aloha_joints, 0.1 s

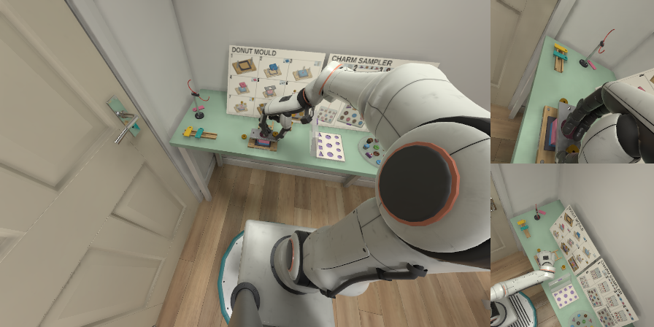R joints 2 -3 118 23 66 -106, 510 113 76, 1 -1 -100, 43 90 -1, 28, tips 25 43 176, 34 92 178, 9 93 178, -14 57 94, -30 56 85. Torso joints 330. Base. Camera 11 166 584, 55 7 -83, 13 -99 0
[0.036, -0.049, 2.055, 0.406, 1.145, -1.845, 0.21, 0.025, 0.043, 0.176, 0.034, 0.092, 0.178, 0.009, 0.093, 0.178, -0.014, 0.057, 0.094, -0.030, 0.056, 0.085, 0.330, 0.000, 0.000, 0.000]

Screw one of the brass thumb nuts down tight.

[0.063, -0.007, 2.012, 0.391, 1.188, -1.891, 0.21, 0.022, 0.041, 0.176, 0.034, 0.092, 0.178, 0.009, 0.093, 0.178, -0.014, 0.058, 0.094, -0.030, 0.056, 0.084, 0.330, 0.000, 0.000, 0.000]
